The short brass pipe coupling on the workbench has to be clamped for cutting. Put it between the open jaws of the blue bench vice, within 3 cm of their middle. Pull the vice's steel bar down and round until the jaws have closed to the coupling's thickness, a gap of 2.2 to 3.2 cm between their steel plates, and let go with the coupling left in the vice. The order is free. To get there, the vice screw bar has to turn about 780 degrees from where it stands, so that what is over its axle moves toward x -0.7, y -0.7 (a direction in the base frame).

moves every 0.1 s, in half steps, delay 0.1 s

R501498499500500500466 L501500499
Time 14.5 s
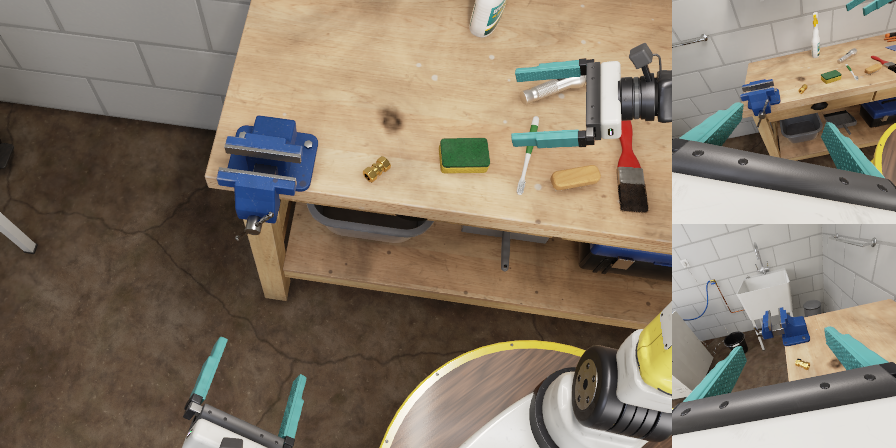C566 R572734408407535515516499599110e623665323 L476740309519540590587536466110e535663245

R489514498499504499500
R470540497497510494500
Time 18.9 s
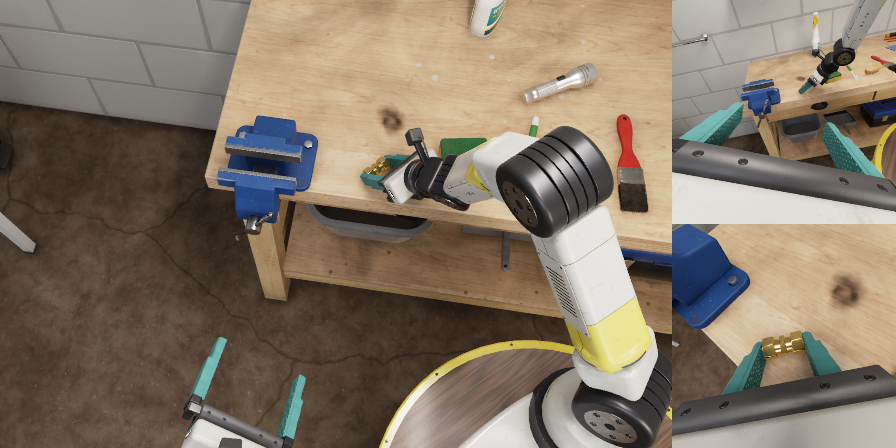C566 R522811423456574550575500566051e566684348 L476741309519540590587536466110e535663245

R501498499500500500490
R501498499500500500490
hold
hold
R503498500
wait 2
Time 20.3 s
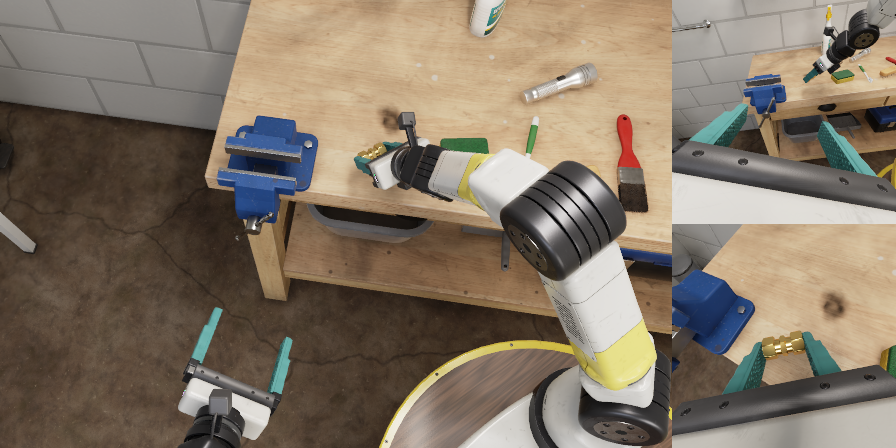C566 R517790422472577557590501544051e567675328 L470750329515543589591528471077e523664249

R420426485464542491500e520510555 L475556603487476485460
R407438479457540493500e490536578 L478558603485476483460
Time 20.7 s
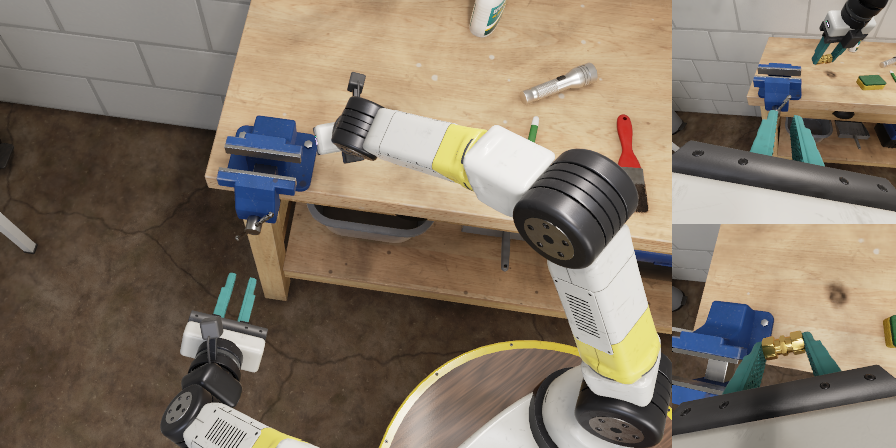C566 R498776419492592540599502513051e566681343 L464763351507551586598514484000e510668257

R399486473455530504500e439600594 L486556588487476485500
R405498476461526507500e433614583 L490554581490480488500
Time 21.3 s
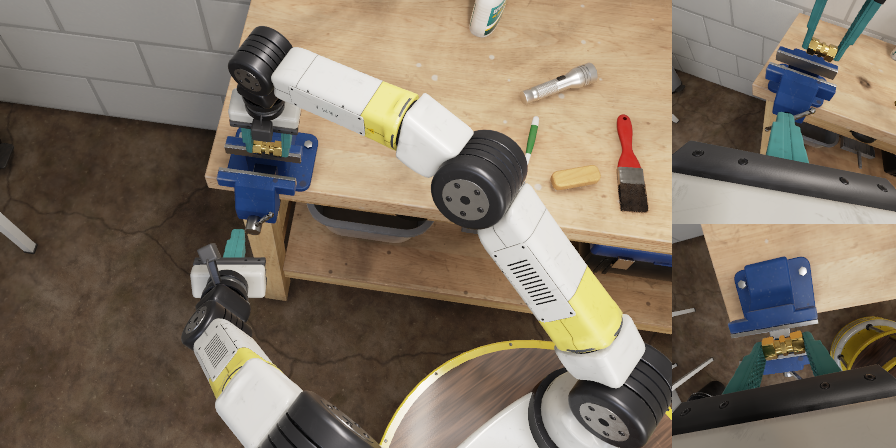C566 R469774412494600502599506485051e547713362 L461780376499560580600500501000e496676271

L501500501
R504498498
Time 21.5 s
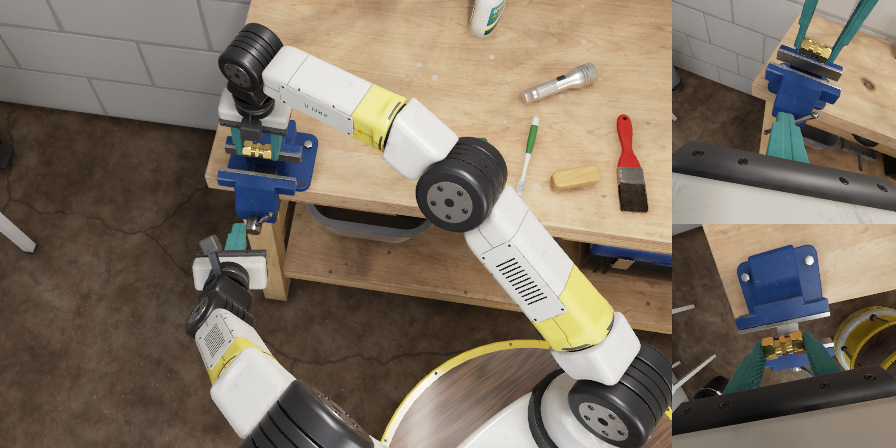C566 R468775412493600501599507484051e547713362 L461781377499559580600500502000e495676271

R503500500500500500500
R503500500
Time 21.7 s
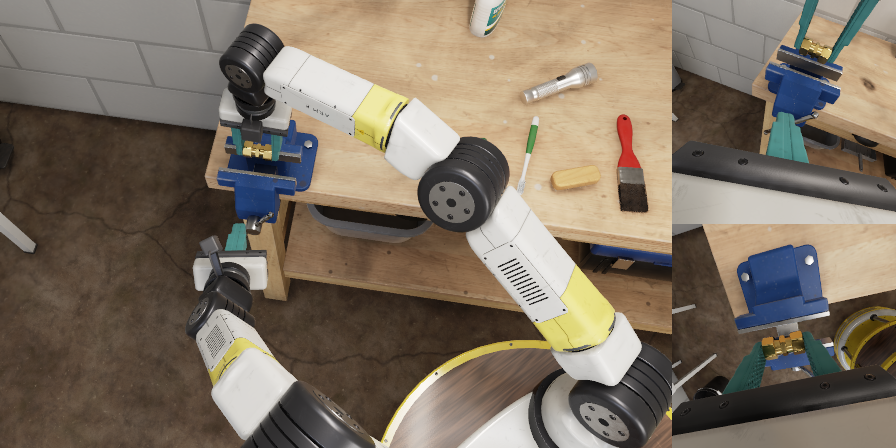C566 R468775412493600501599507485051e546714363 L461781377499559580600500502000e495676271

L503498500
hold
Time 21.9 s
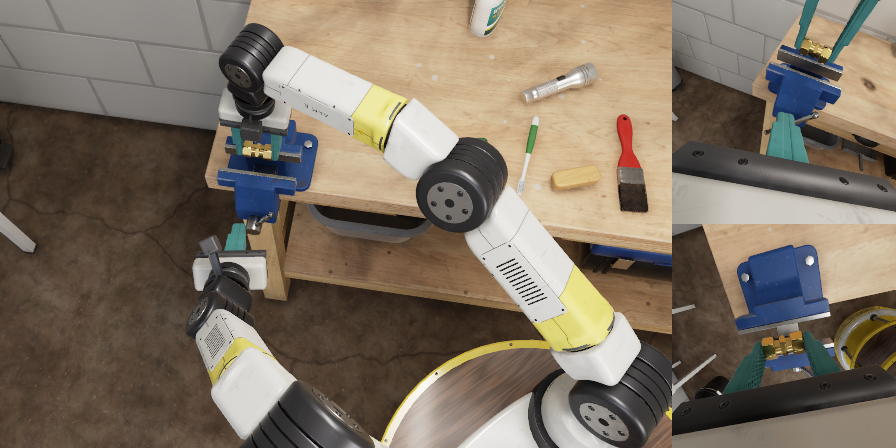C566 R468775412493600501599507484051e546714363 L460781377499559580600500502000e495676271

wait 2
R506498497 L504496498
hold
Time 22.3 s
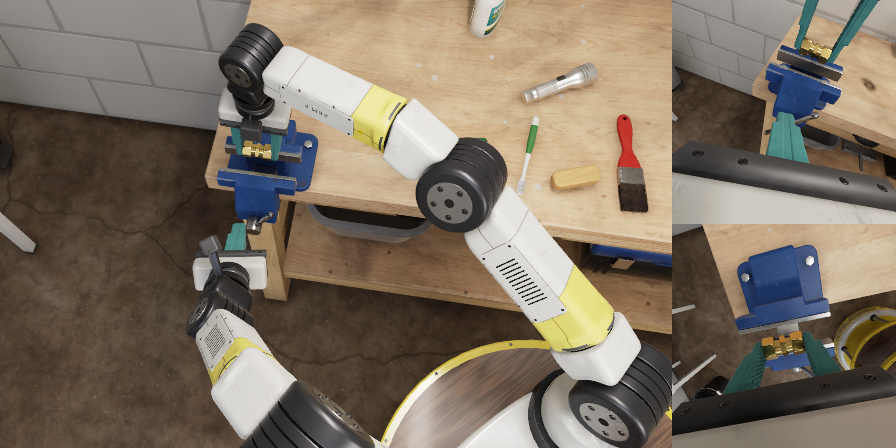C566 R468775412493600501599507484051e546713363 L460781377499559580600500502000e496676271

hold
hold
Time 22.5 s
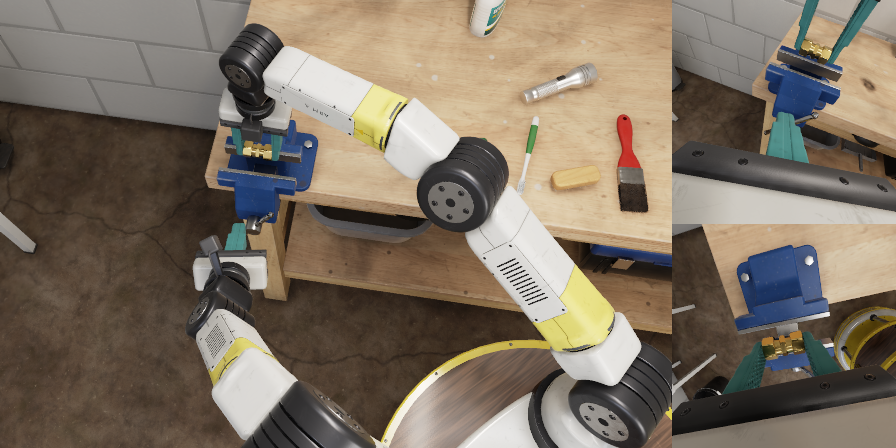C566 R468775412493600501599507484051e546713363 L461780377499559580600500502000e496676271

R504520498 L503512517
R504542498e508514518 L505524535
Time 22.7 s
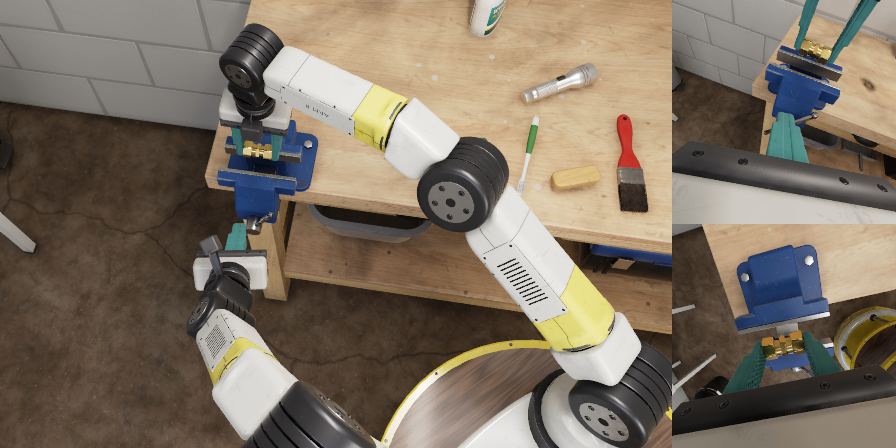C566 R468775412493600501599507484051e547713363 L461781377499559580600500502000e495677272

R504550501e511520524 L506530544
R504544501e508522521 L505528541
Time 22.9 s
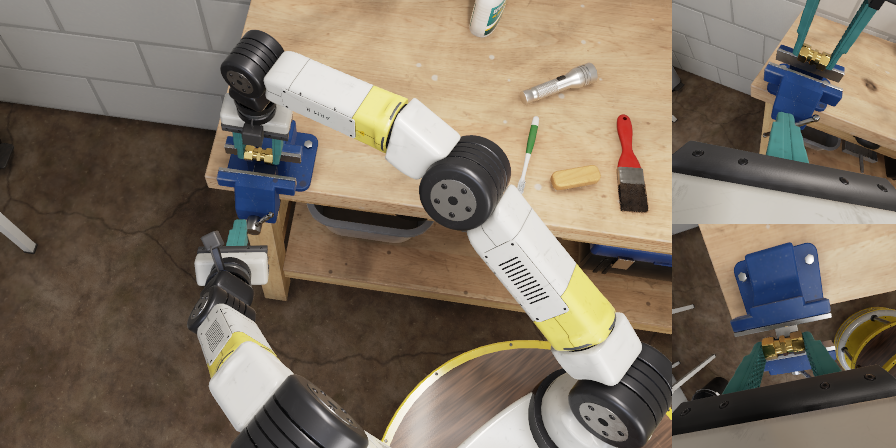C566 R468781412493600501599507484051e548715365 L461784382499559580600500502000e492680276

R503536500e503520517 L508522532
R504526498e502518513 L508516524
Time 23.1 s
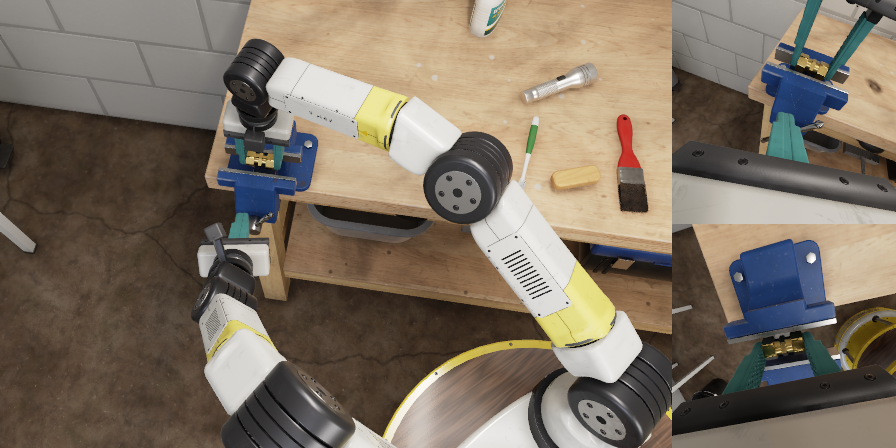C566 R468786412494600501599507484051e549716367 L461787386499560580600500502000e490682279

R504512498 L505508513
hold
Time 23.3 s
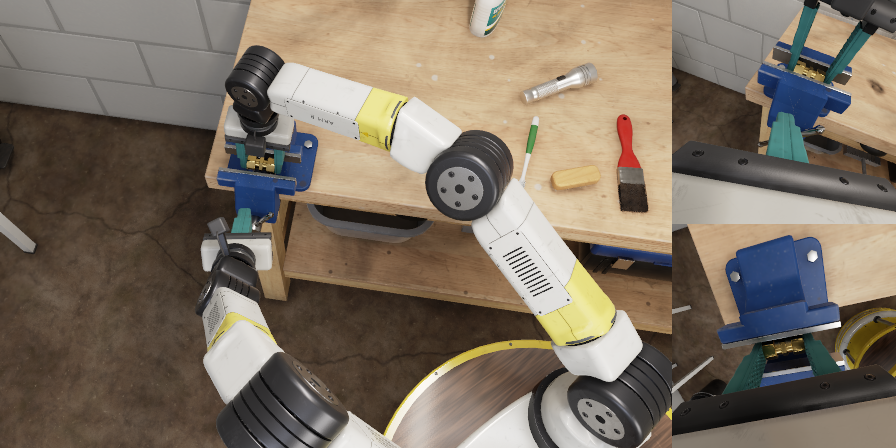C566 R468789412493600501599507485051e550716368 L462789389499559580600500502000e489683281

hold
hold
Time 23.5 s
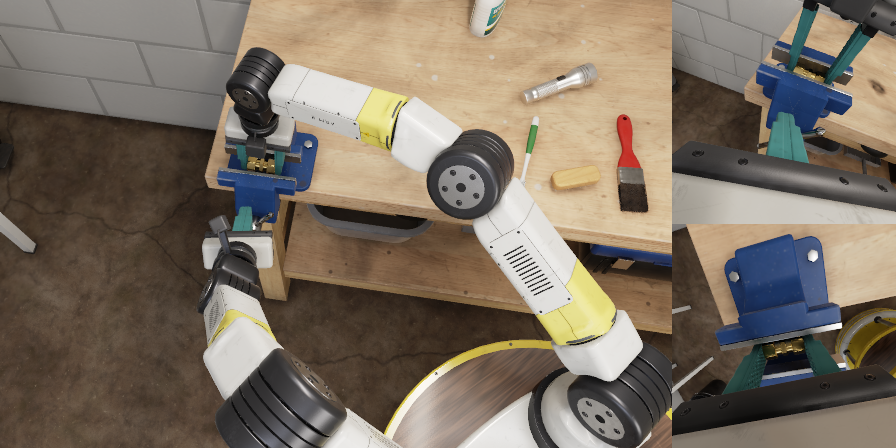C566 R468789412493600501599507484051e550716368 L462789389499559580600500502000e489683281

L530500495
L558508488
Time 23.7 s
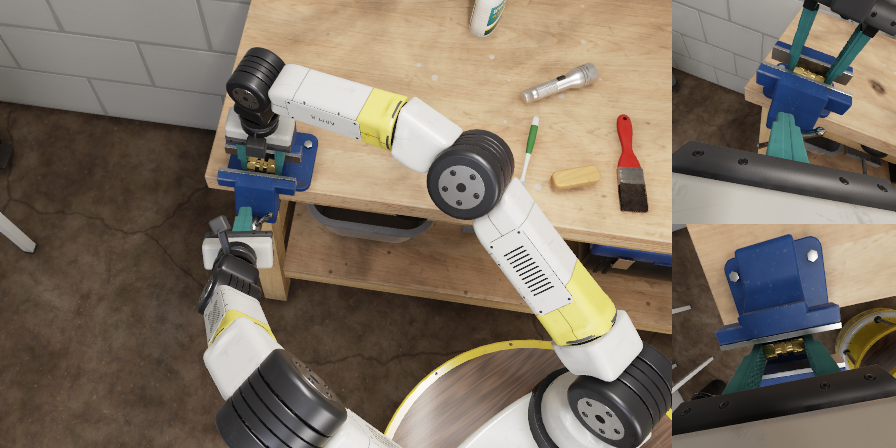C566 R468789412493600501599507484051e550716368 L464789389499559580600500502000e490682281

L569526488
L573550489
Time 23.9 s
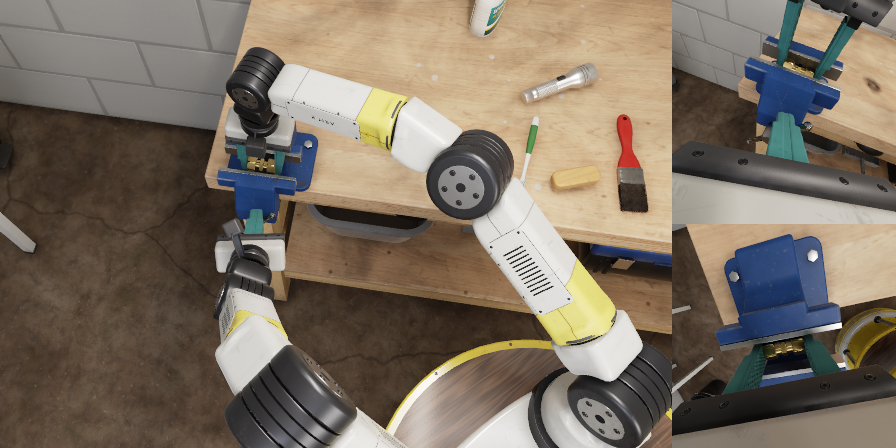C566 R468789412493600501599507484051e550716368 L469791388497559581600501503000e493681283

L562570493
L537582499
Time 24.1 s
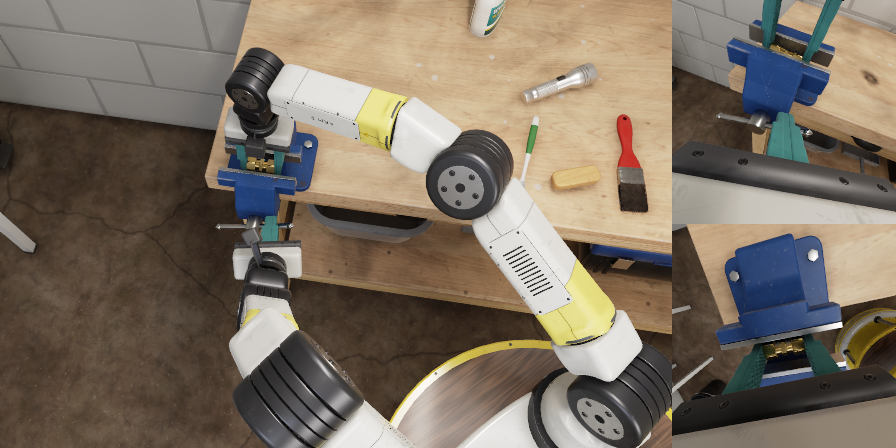C566 R468788412493600501599507484051e550716368 L476800386497559581600501503000e493683288

L503586506
L476580511
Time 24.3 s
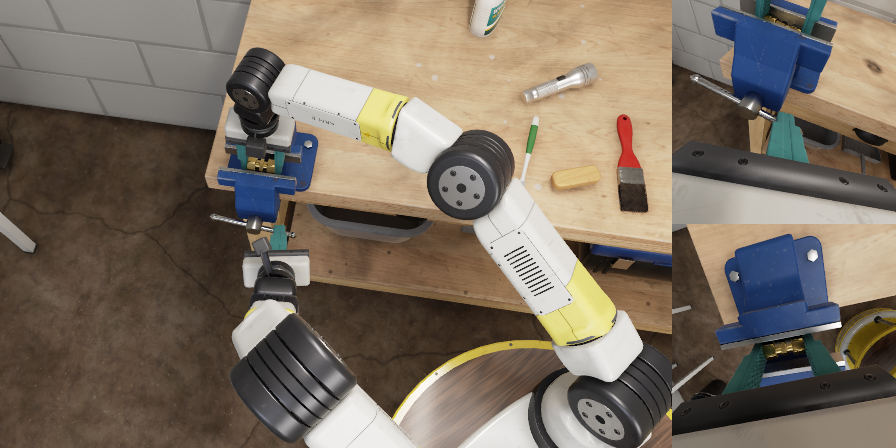C566 R468788412493600501599507484051e550716368 L475806386498559581600501502000e489688293

L450566516
R501500499 L431548518
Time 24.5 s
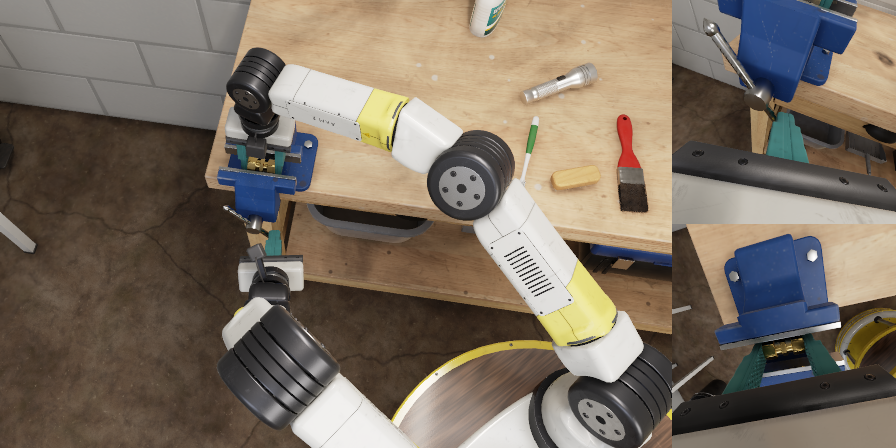C566 R468789412493600501599507484051e550717368 L469815388498559581600500502000e484694296

L419512519
L416480514
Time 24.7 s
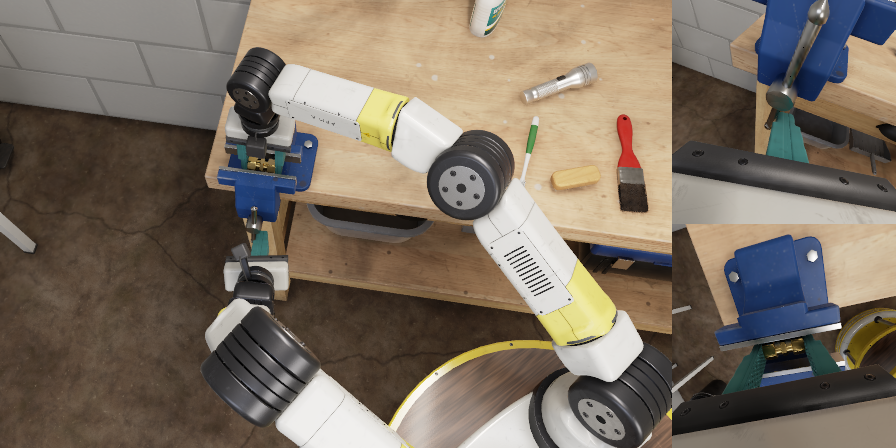C566 R468789412493600501599507484051e550717368 L461815390500559581600500500000e480698295

L424450511
R503498500 L439430509
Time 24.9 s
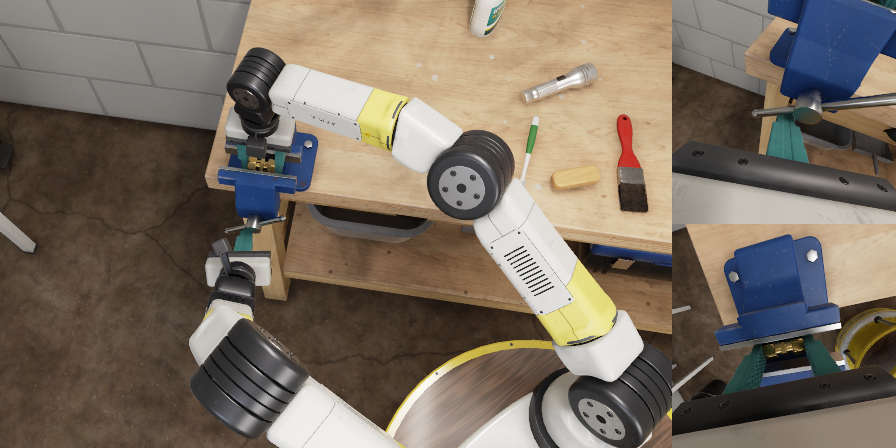C566 R468789412493600501599507484051e550717368 L455811391500560580600499501000e478697291

L473412508
L500404506
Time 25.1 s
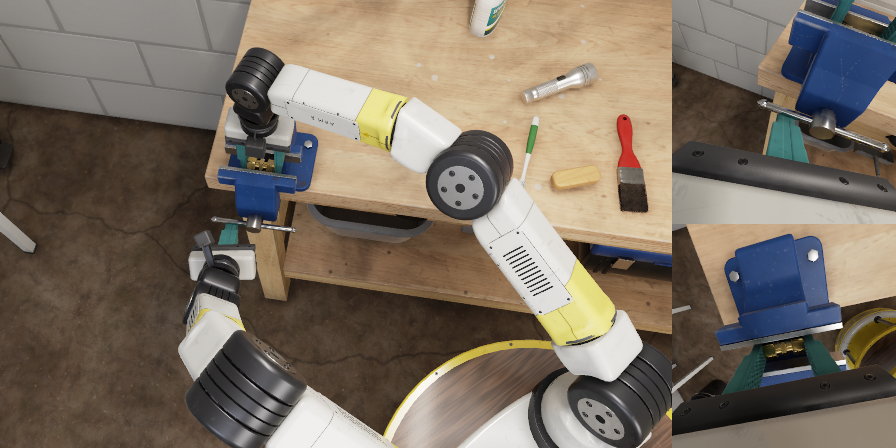C566 R468789412494600501599507485051e550717368 L452802391499561579600500501000e479694288

L531406502
R503496497 L559424498
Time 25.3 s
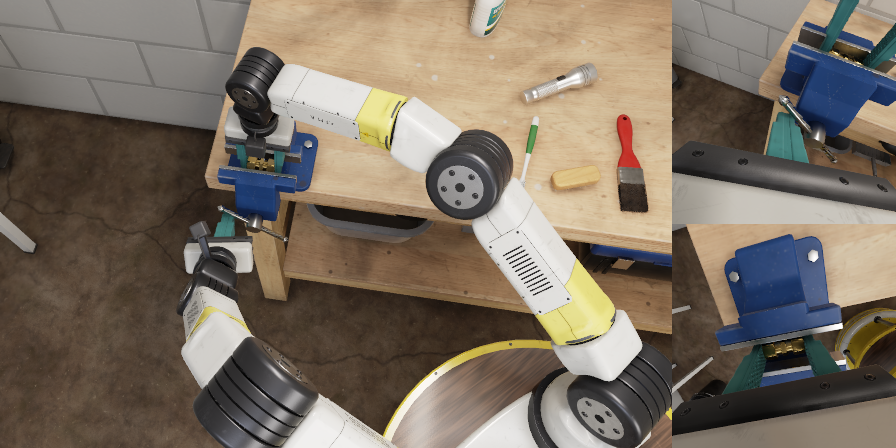C566 R468789412493600501599507485051e550716368 L454795390498560580600500502000e484688284

L582454495
L590484492
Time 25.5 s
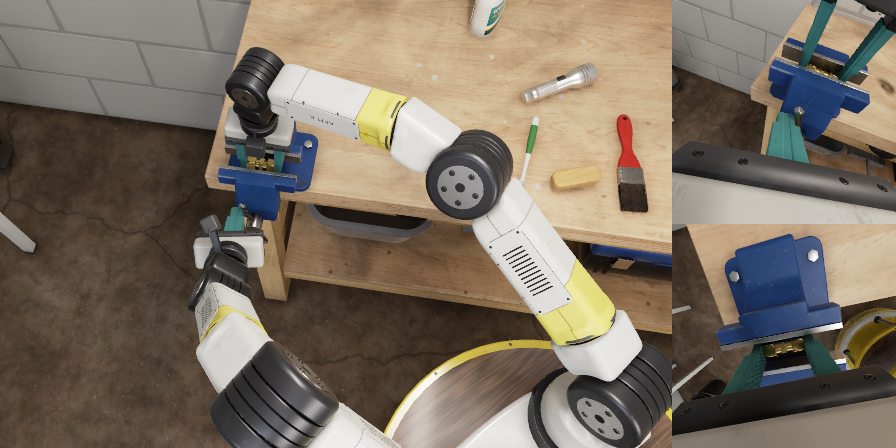C566 R468789412493600501599507484051e550716368 L463790389497560580600501503000e489683283

L590516492
L586542493
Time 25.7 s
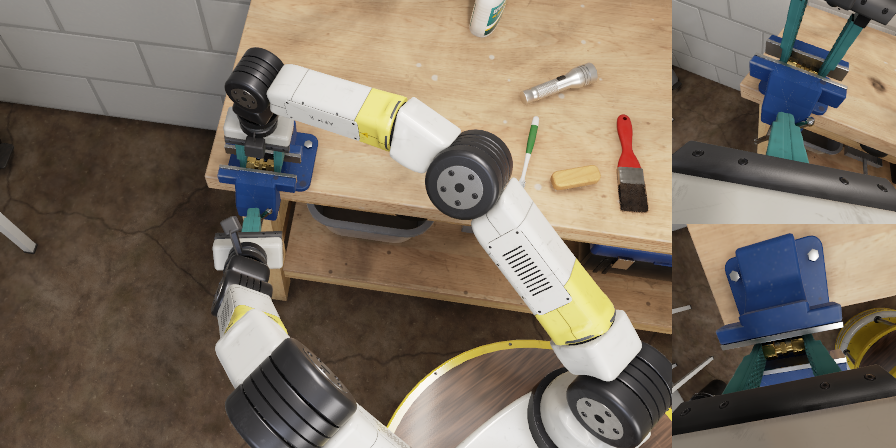C566 R468789412493600501599507484051e550716368 L469792388497560580600501503000e493681284

L564566497
L538582503
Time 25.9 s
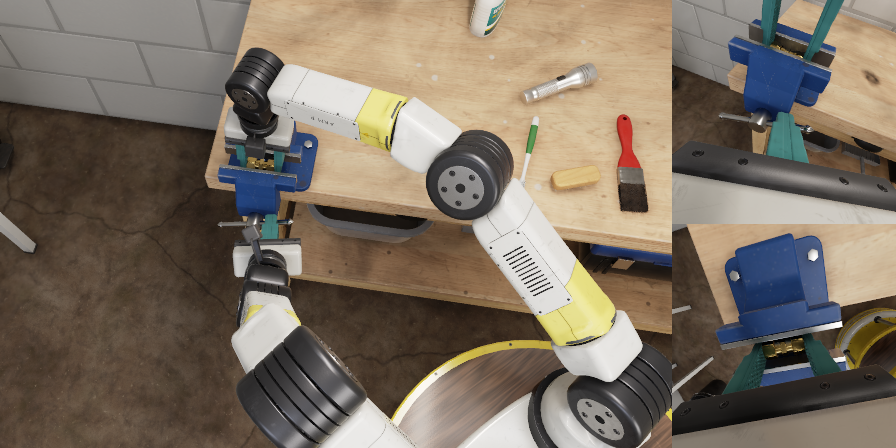C566 R468788412493600501599507484051e550716368 L475798387497559580600501503000e494683289

L506584508
L481580512
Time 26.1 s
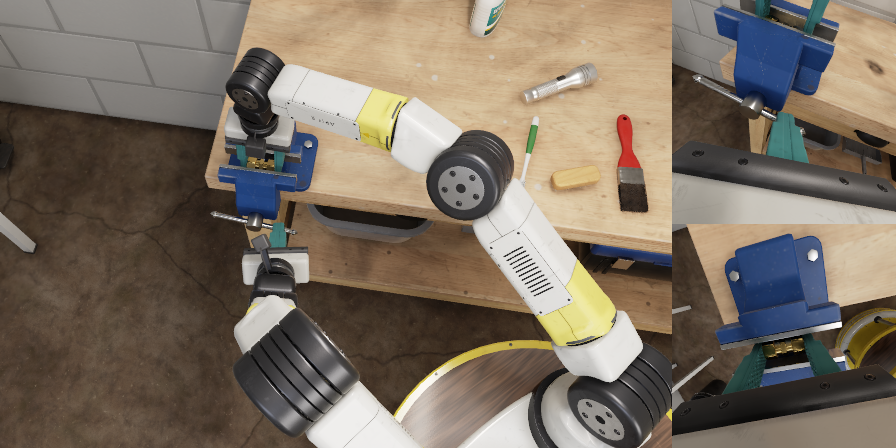C566 R468788412493600501599507484051e550717368 L475807388498559581600501503000e490688295

L451564517
L434546517
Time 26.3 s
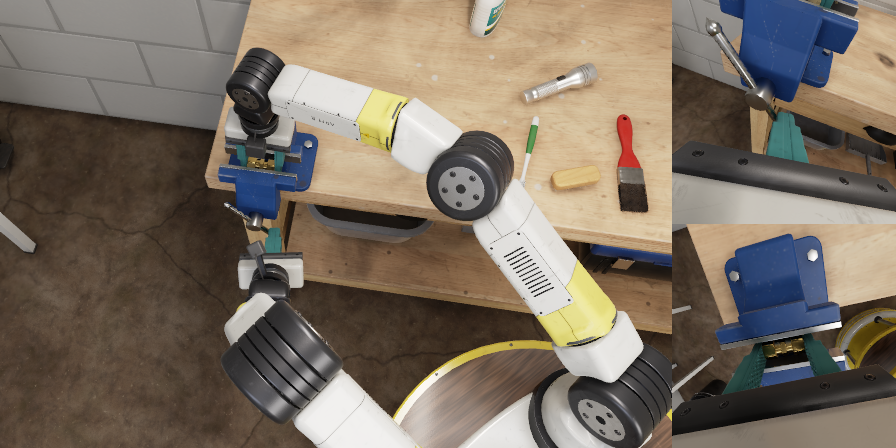C566 R468789412493600501599507484051e550717368 L470814389498559581600500502000e485694298

L421510519
R503498497 L418480514
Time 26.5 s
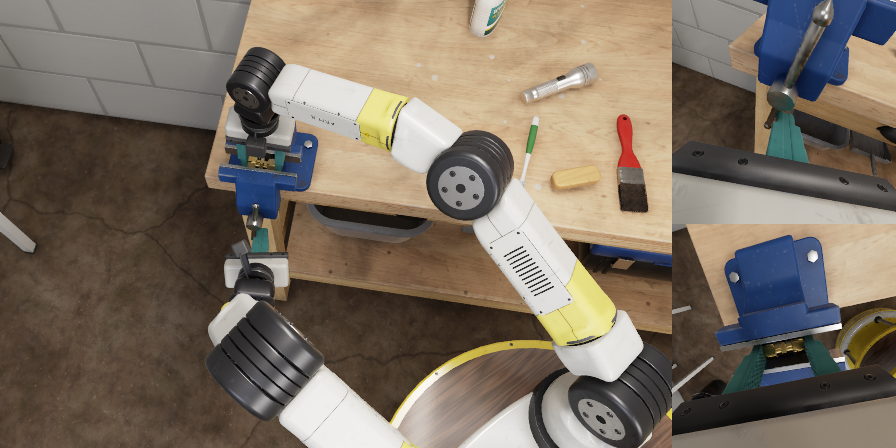C566 R468789412493600501599507484051e550717368 L463815391500559581600500501000e481698297

L425450512
L441428510
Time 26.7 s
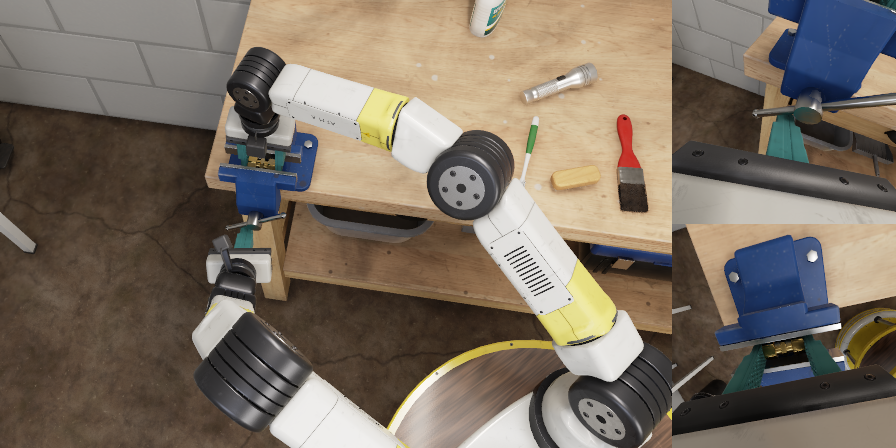C566 R468789412493600501599507484051e550717368 L456812392500560580600499501000e479698293

R504498498 L473410508e513466460
L502404504e527456462
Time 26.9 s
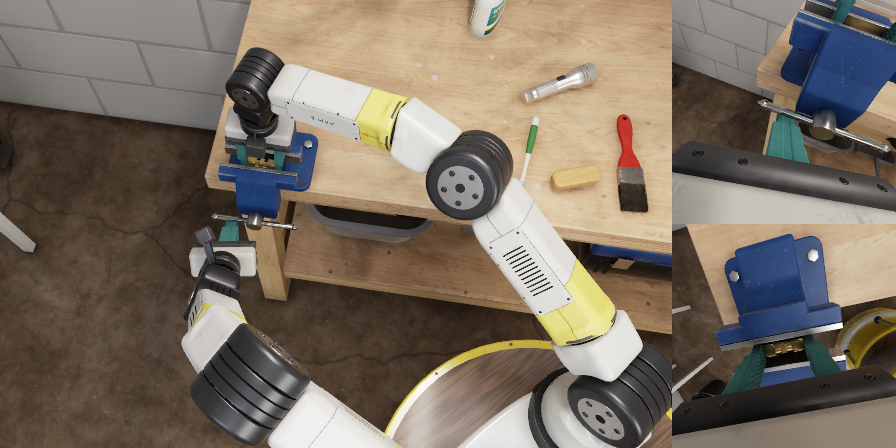C566 R468789412493600501599507485051e550717368 L452804392500561579600500501000e480694289

R504496498 L533406500
L564426497
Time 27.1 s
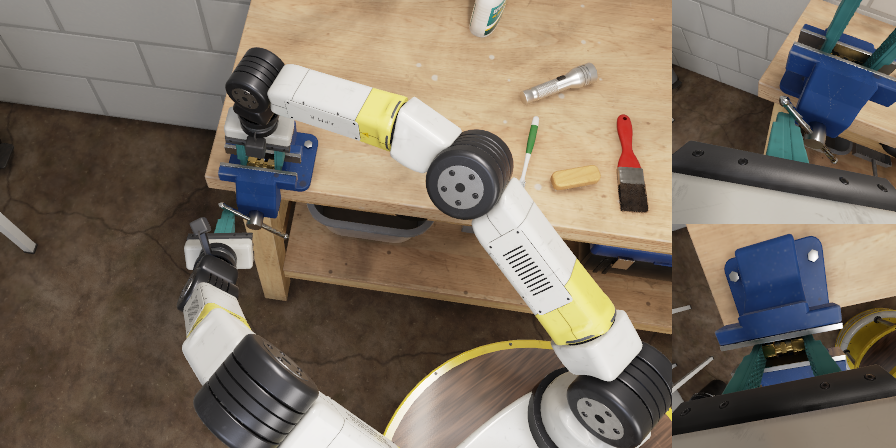C566 R468789412493600501599507484051e550716368 L454795392498561580600500502000e484688285

L582454495
L590482492
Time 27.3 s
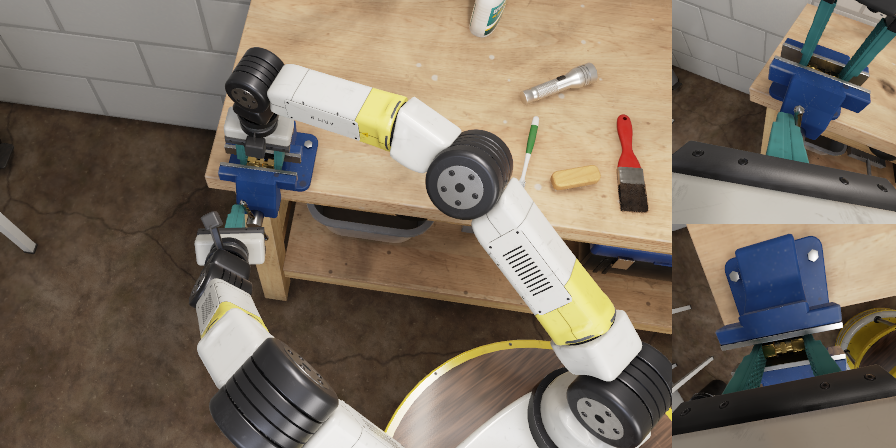C566 R468789412494600501599507484051e550716368 L462791391498560580600500503000e489683284

L592516490
L589540493
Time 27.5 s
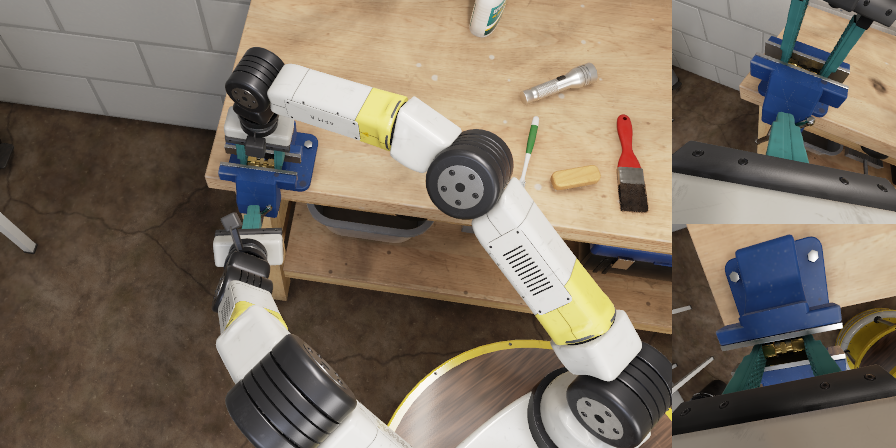C566 R468788412493600501599507484051e550716368 L469792390496560580600501504000e493681285

L565564498
L538580503
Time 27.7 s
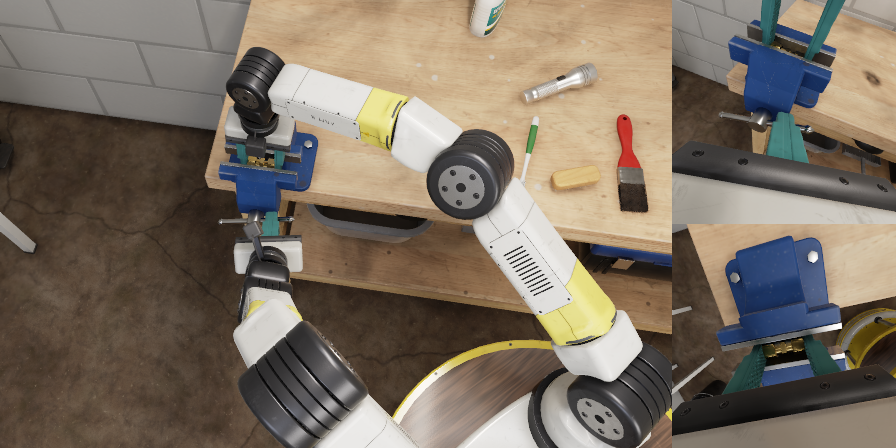C566 R468788413493600502599507484051e550716368 L475798389497559580600501503000e494683290

L510584507
R503500494 L485578510
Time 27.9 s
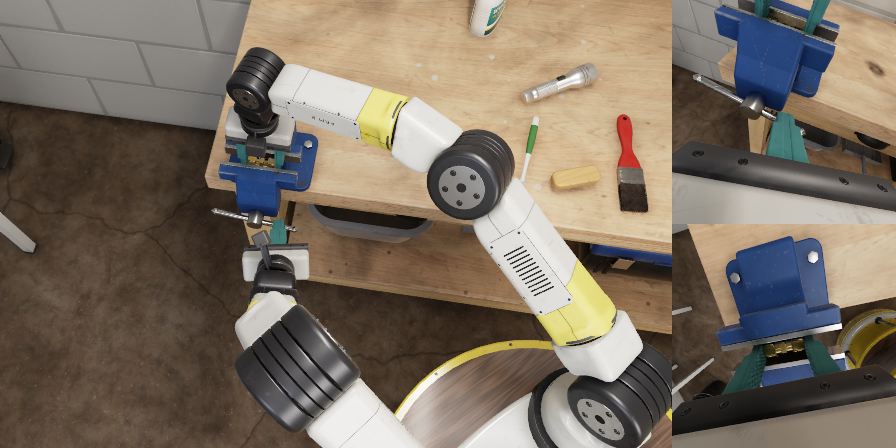C566 R468788413493600502598507484052e550716368 L475806389497559581600501503000e491688296

L461566515
L450552516
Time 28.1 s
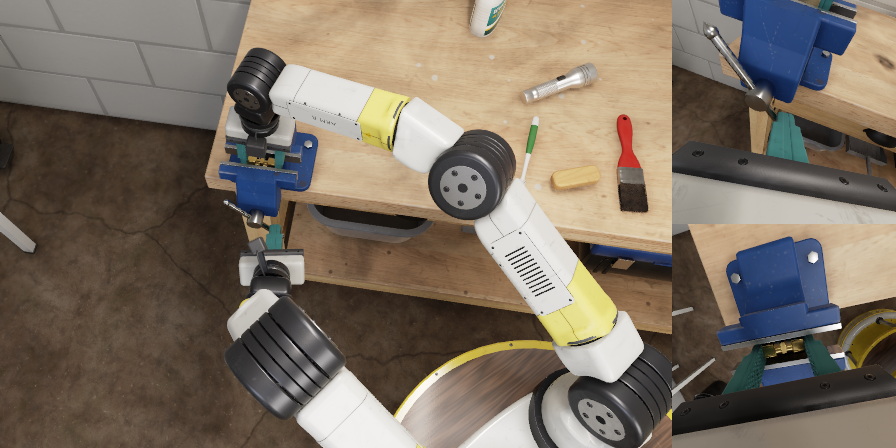C566 R468788413492600502598508484052e550716368 L470815391498559581600500502000e486694299

L443524517
R504502496 L444502510
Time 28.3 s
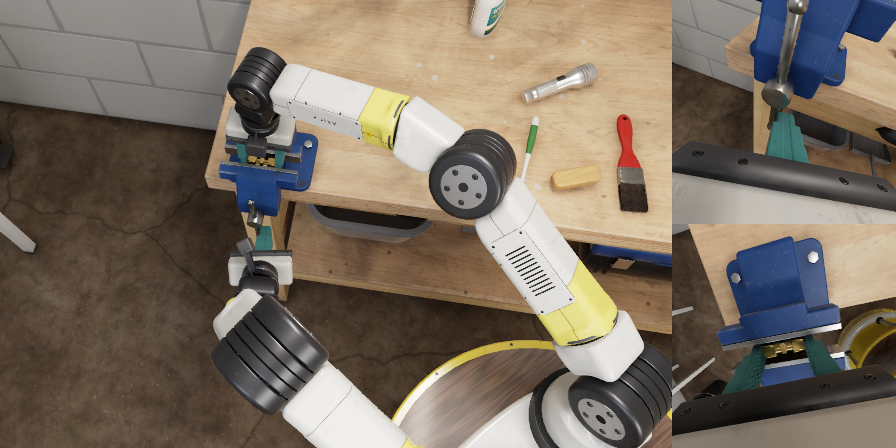C566 R468788413493600502598508484052e550716368 L466816392499559581600500501000e482698299

L445488506
L452482504
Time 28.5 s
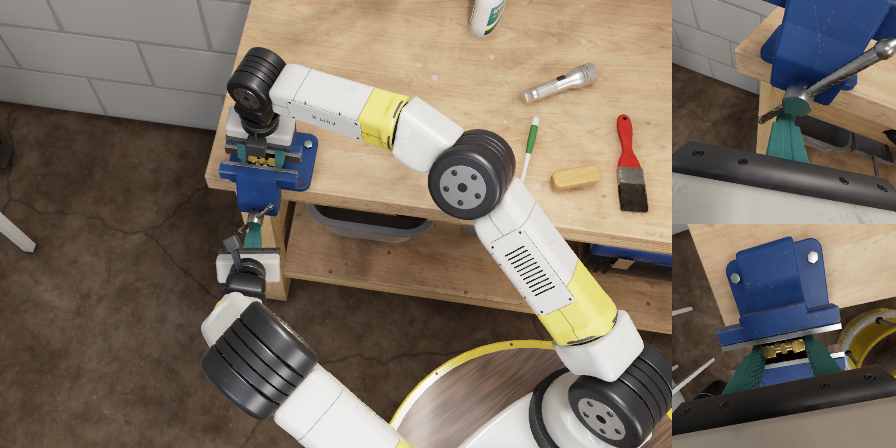C566 R468788413493600502598507484052e550716368 L460816393499559580600500501000e480699298

L466476504
L475476504
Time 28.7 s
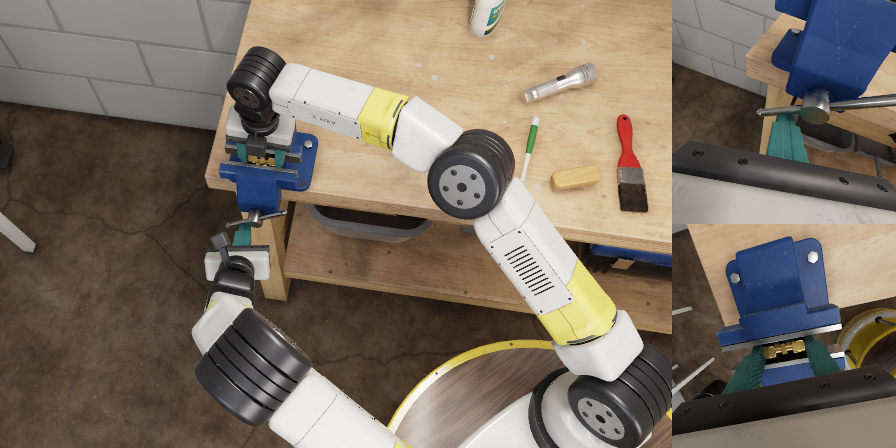C566 R468788413493600501598507484052e550716368 L457814394499560580600500501000e479699296

L483482503
hold
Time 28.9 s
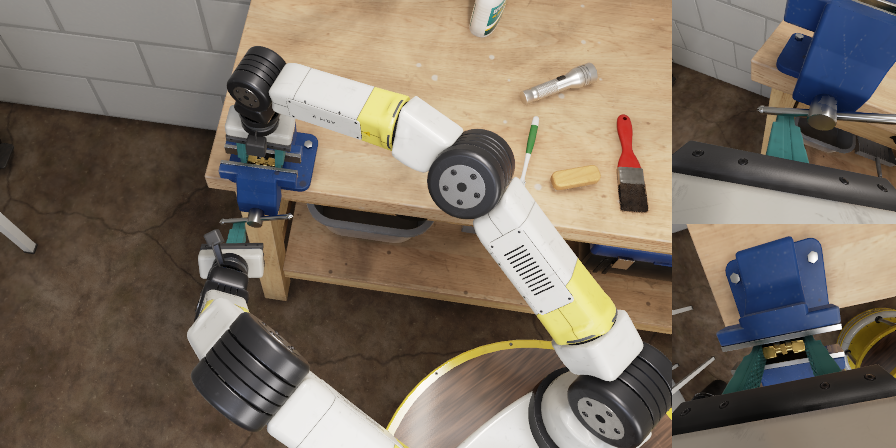C566 R468788413493600501598507484052e550716368 L455813394499560580600500501000e478699295

L494492500
R503500494
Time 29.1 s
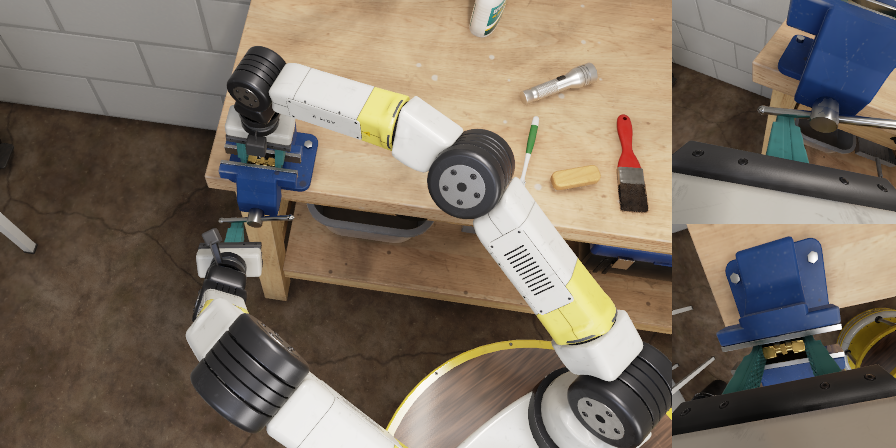C566 R468788413493600501598507484052e550716368 L455813394499560580600500501000e478699295

R503502494500500500523
hold
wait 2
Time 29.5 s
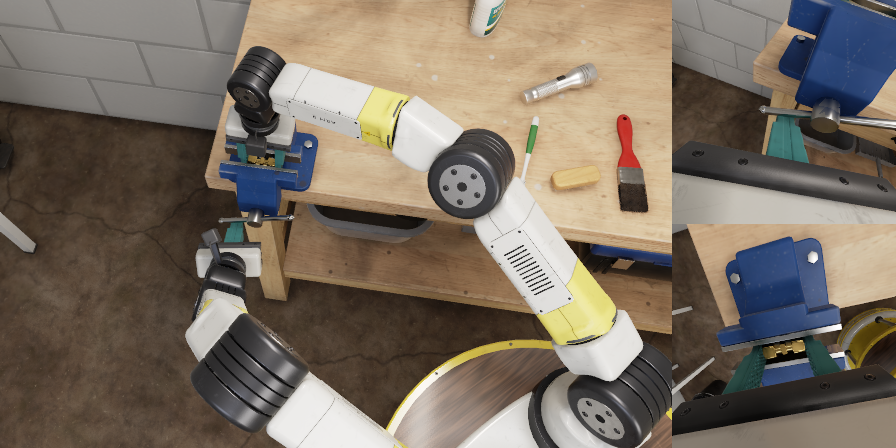C566 R468788413493600502598507484051e550716368 L455813394499560580600500501000e478699295

hold
hold
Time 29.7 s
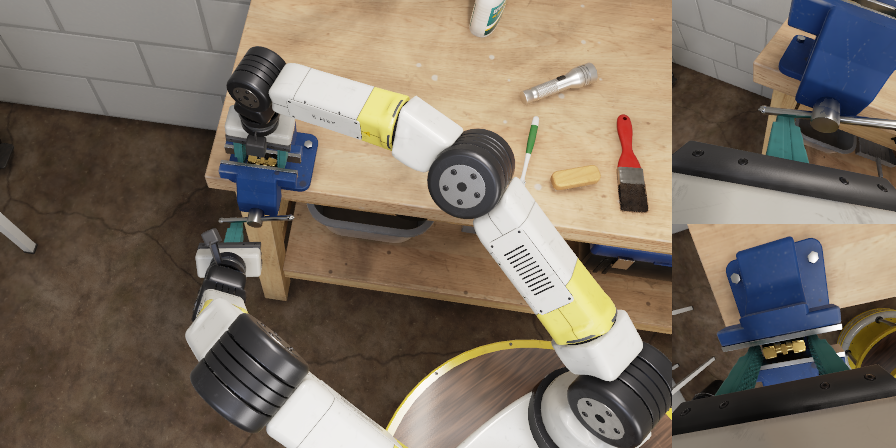C566 R468788413493600502598507484074e550716368 L455813394499560580600500501000e478699295

R503496494 L500494497
R504476493 L508494488
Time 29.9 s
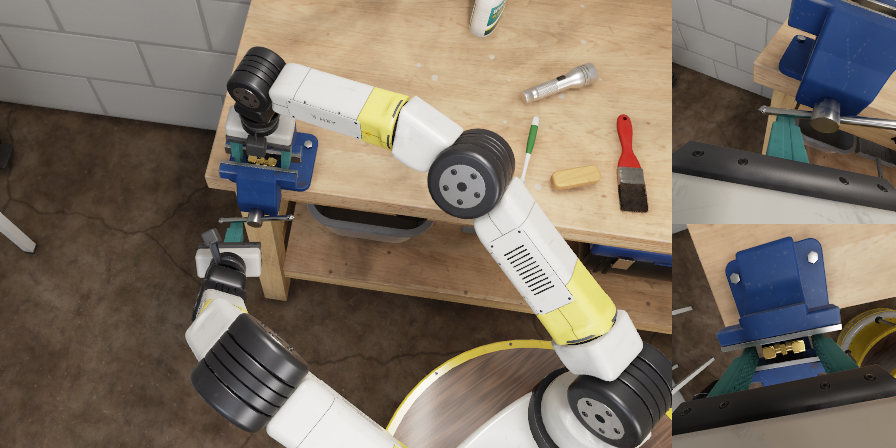C566 R468788413493600502598507484074e550716368 L455813394499560580600500501000e478699295

R507452493e497504500 L516490474501500501540
R510426490 L519476457500500500540
